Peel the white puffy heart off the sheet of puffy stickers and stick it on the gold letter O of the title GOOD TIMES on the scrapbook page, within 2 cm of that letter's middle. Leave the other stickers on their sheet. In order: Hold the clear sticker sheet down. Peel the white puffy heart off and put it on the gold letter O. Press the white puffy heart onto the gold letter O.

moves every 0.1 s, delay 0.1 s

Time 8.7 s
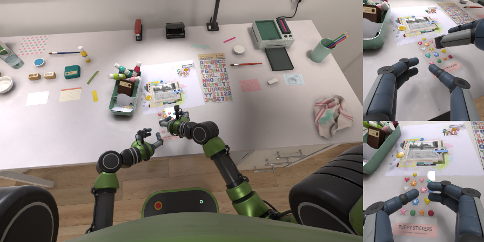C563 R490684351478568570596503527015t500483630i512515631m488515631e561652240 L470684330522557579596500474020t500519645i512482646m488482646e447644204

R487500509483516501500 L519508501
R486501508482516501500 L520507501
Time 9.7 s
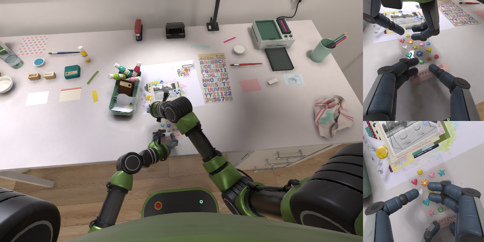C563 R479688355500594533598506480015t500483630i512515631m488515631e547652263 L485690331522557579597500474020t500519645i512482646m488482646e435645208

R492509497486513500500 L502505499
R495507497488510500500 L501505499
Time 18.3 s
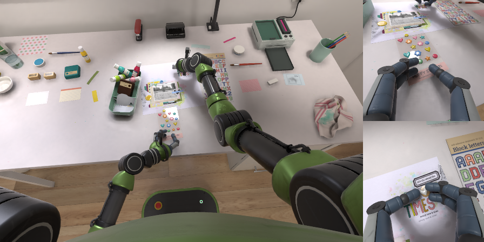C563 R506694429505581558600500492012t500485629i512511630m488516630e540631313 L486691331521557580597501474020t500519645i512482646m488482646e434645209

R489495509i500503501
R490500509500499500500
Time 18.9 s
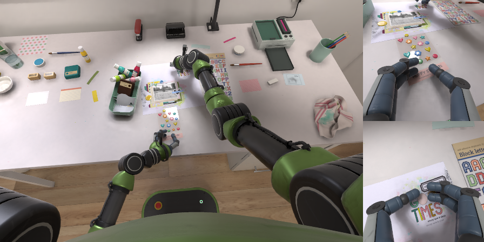C563 R503693432505581558600500492013t500484630i512514631m488514630e538627317 L486691331521557580597501474020t500519645i512482646m488482647e434645209

R500504499m500501501 Lm500493502
hold
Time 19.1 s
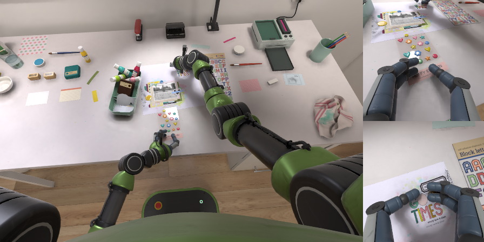C563 R502694432505581559600500492013t500484630i512514631m488514630e538627317 L486691331521557580597501474020t500519645i512482646m488482647e434645209

Rm500501502
hold
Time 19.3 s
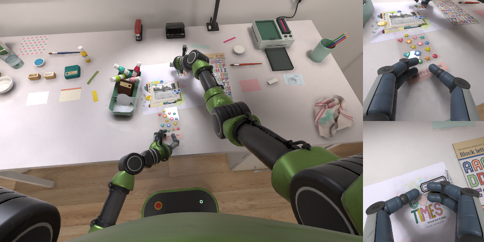C563 R502694432505581559600499492013t500484630i512514631m488514629e538627317 L486691331521557580597501474020t500519645i512482646m488482647e434645209

hold
R502491495503499501500m500502503 L497496499
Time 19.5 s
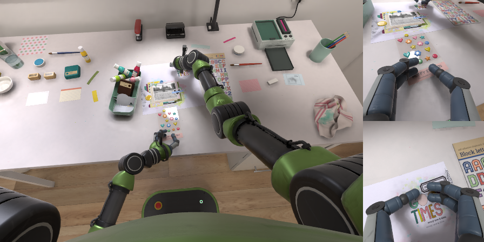C563 R502694432505581559600499492013t500484630i512514631m488514629e538627318 L486691331521557580597501474020t500519645i512482646m488482647e434645210

R504479489507497501500t500496500i500505500m500507503 L493487499t500505500i500495500m500489502
R508467478511495500500t500487500i500513500m500517502 L483477499t500513500i500486500m500479500
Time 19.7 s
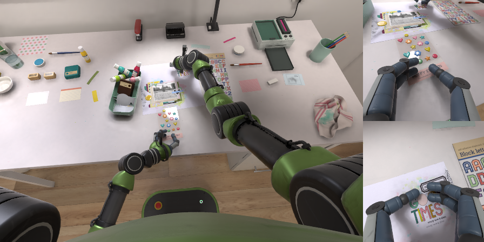C563 R502693432505581559600500493013t500484630i512514631m488514630e538627317 L486691331521557579596501474020t500519645i512482646m488481647e434645209

R512459467514494500500t500481503i500519503m500520502 L474470498t500516500i500484500
R516460456515493500500i500516503m500515502 L466472497t500512500m500492498
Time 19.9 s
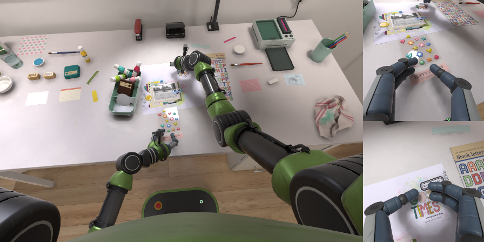C564 R504687428502576565600500496028t500477630i512521631m488523632e541637305 L483686330521557579596500474037t500527645i512475646m488469648e437644206

R518465450516493500500 L462477497m500500499
R518472451515493500500 L462482498
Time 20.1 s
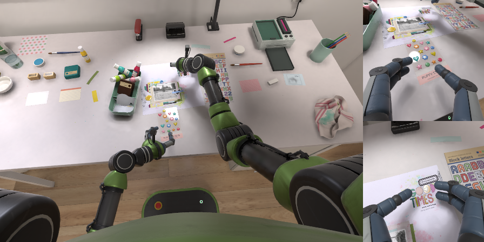C564 R506682423500572569600500499046t500468632i512530633m488532633e543640300 L478683330522557579596500474051t500533645i512468646m488463647e439644205

R517478455513494500500 L464487499
R514484463511495500500 L470490500
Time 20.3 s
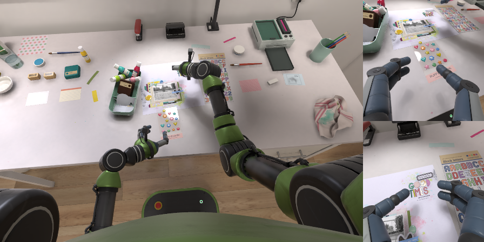C563 R508677416497566575600501503052t500465632i512534634m488534634e546645290 L472680330522557579596500473053t500535645i512466646m488465647e445644205

R510488471508496500500 L477494500
R506493482 L486496499
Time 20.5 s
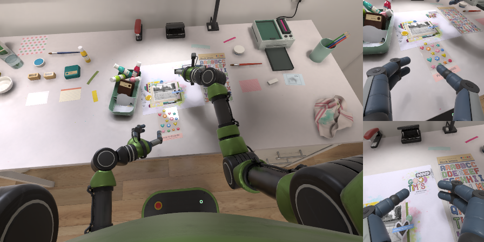C563 R511674409495561579600500506052t500465632i512534634m488535634e548649282 L466678330522557579596500474053t500535645i512466646m488465647e449644205

hold
hold
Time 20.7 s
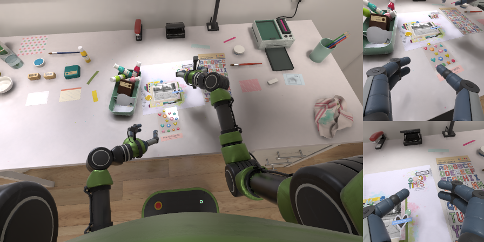C563 R512672405493558581600500508052t500465633i512534634m488535634e549650277 L463677330522557579596500474053t500535645i512466646m488465647e452644206

R501500498501500500500
hold
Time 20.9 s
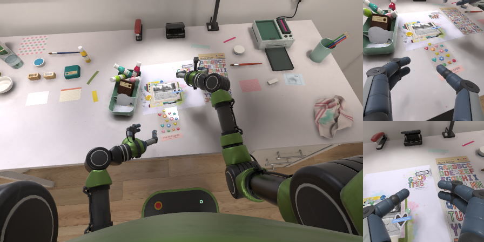C563 R512672405493558581600500508052t500465633i512534634m488535634e550650277 L463677330522557579596500474053t500535645i512466646m488465647e452644206

hold
hold
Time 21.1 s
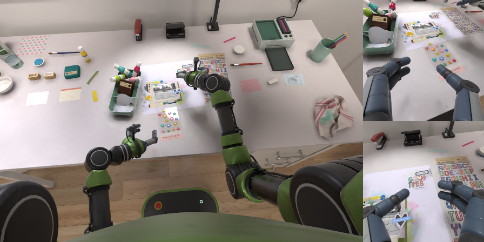C563 R512672405493557582600500508052t500465632i512534634m488535634e550650276 L463677330521557579596500474053t500535645i512466646m488465647e452644206

hold
hold
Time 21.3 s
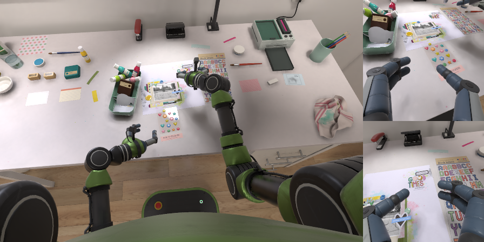C563 R512672405493557582600500508052t500465633i512534634m488535634e550650276 L463677330521557579596500474053t500535645i512466646m488465647e452644206

R500499499
hold
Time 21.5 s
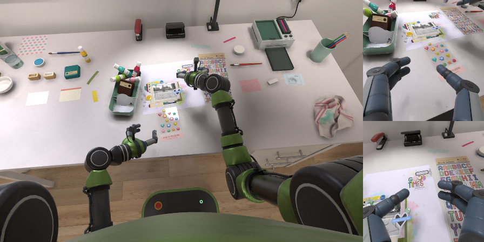C563 R512672405493557582600500508052t500465633i512534634m488535634e550650276 L463677330521557579596500474053t500535645i512466646m488465647e452644206

hold
hold
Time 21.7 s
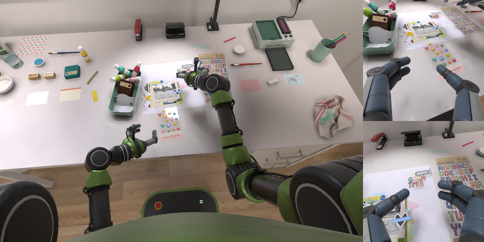C563 R512672405493557582600500508052t500465633i512534634m488535634e550650276 L463677330521557579596500474053t500535645i512466646m488465647e452644206

hold
hold
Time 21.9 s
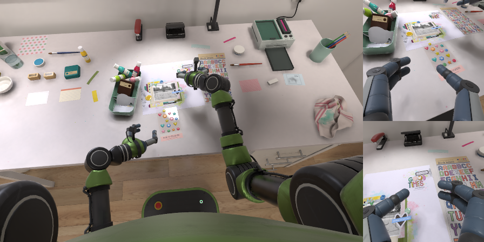C563 R512672405493557582600500508052t500465633i512534634m488535634e550650276 L463677330521557579597500474053t500535645i512466646m488465647e452644206

done
